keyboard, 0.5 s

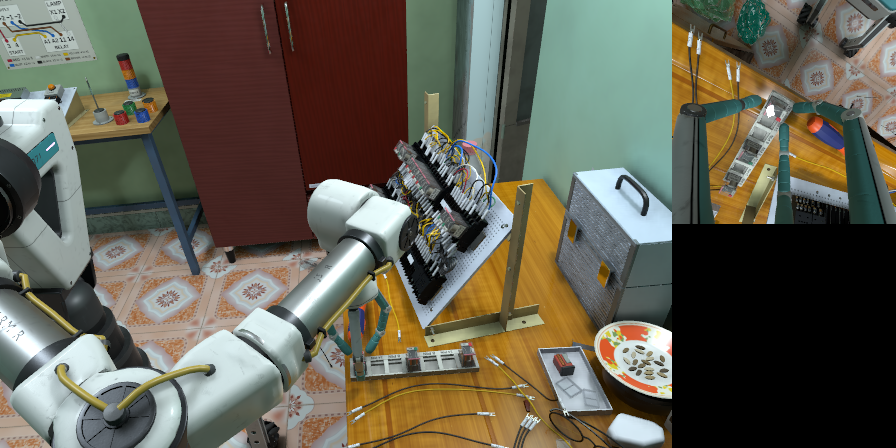R -28 638 525, 0 100 0, -2 0 100, 42, tips 0 -42 200, 18 10 199, -17 10 199. Base. Camera 672, -6 57 82, 99 11 0

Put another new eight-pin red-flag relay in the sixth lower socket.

> f1 x34 thumb 0 13 0 index -10 -6 0 middle 10 -6 0
